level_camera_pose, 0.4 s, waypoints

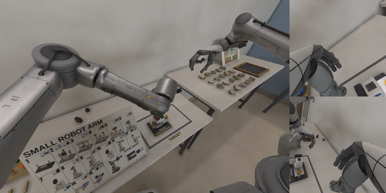R 305 281 557, -23 96 -14, -93 -18 31, 38, tips 14 23 134, 25 78 135, 7 77 136, -11 43 72. L 34 441 414, -1 100 2, 52 2 -85, 49, tips 13 -18 134, 26 -83 136, 7 -83 136, -11 -43 71. Base. Camera 632, 0 66 75, 100 0 0
R576570389477596486407482531038t500500500i500500500m500500500r500500500 L509610354499600502552502415049t500500500i500500500m500500500r500500500 B500500500

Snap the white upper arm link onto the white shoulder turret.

Rm500501500r500500499 L486604367498600502554502416049
